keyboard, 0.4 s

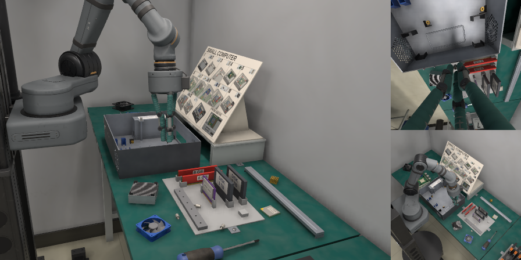R -64 367 904, 7 99 -15, 61 8 79, 12. Base. Camera 491, 2 35 94, 100 -5 0

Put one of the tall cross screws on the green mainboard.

> a14 r16 w60 i1 q10 j2 x2
